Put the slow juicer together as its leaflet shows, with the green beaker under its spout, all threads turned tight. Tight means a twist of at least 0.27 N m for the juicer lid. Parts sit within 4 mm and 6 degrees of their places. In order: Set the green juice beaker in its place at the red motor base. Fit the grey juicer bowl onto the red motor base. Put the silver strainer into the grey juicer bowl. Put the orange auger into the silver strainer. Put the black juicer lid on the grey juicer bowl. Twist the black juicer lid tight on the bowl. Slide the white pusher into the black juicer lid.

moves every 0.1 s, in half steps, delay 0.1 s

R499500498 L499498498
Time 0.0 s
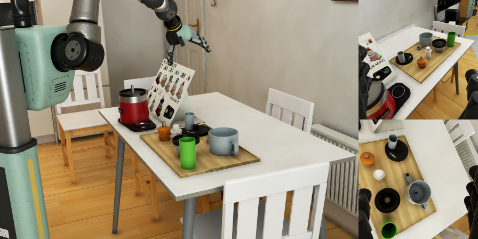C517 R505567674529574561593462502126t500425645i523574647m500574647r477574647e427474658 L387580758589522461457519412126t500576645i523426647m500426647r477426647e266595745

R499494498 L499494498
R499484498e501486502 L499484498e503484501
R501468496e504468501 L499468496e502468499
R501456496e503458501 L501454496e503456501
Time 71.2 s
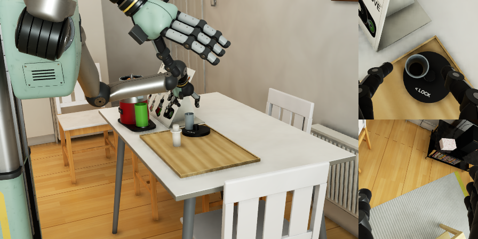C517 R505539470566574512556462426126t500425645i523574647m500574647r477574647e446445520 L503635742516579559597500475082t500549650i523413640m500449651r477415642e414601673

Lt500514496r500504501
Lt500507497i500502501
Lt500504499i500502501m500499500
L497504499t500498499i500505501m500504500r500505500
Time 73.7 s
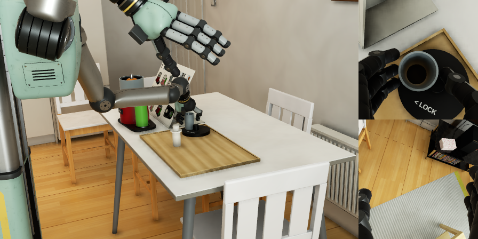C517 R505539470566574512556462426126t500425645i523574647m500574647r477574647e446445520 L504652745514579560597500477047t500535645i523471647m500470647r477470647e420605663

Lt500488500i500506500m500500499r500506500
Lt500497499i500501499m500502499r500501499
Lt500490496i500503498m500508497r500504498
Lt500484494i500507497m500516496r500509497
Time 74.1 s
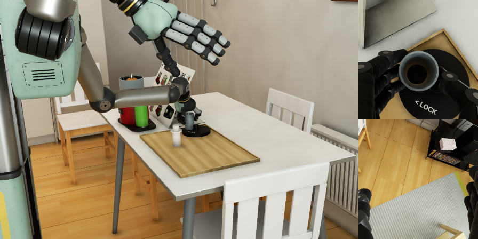C517 R505539470566574512556462426126t500425645i523574647m500574647r477574647e446445520 L504652745514579560597500477039t500529645i523478646m500472647r477477646e420605663

L497488499t500480492i500509497m500517496r500511497
L497474499t500479493i500509498m500518496r500512497
L497452499e508486525
L497430497t500479493i500508498m500518495r500509497
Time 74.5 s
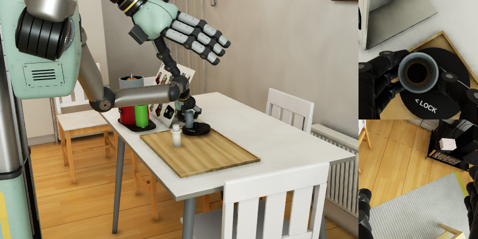C517 R505539470566574512556462426126t500425645i523574647m500574647r477574647e446445520 L504647745514579560597500477036t500527644i523481645m500473647r477480646e418604666

L496408499
L496392499
L490386503
L482386510501498502500
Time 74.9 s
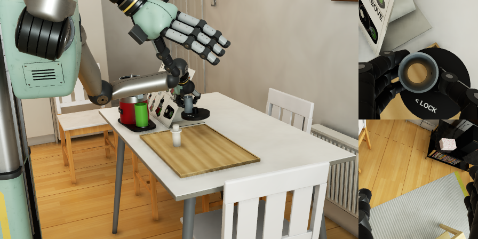C517 R505539470566574512556462426126t500425645i523574647m500574647r477574647e446445520 L503630745515578560597499477036t500527644i523481645m500473647r477480646e417600674

L471392520501496502500
L459394528500494500500
L450400533500492500500
L444402537500492500500
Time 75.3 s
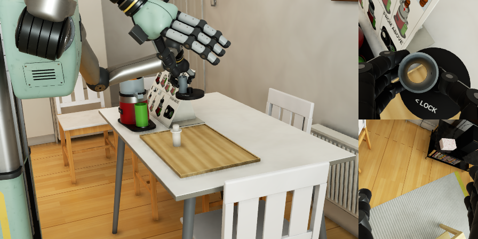C517 R505539470566574512556462426126t500425645i523574647m500574647r477574647e446445520 L497607751512579561598500480036t500527644i523481645m500473647r477480646e413590689

L443408537500492500500
L441408538500490500500
L437412541500490500500
L434420542500492500500
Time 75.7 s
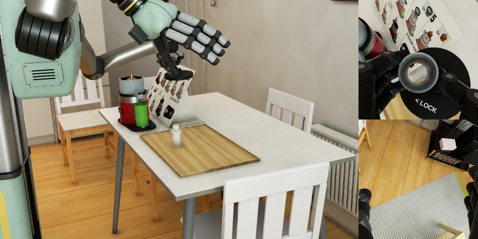C517 R505539470566574512556462426126t500425645i523574647m500574647r477574647e446445520 L485587760508579561599500486036t500527644i523481645m500473647r477480646e407580699

L428428544500492500500
L423432548502490499500
L418446551500488500500
L414462554500488500500
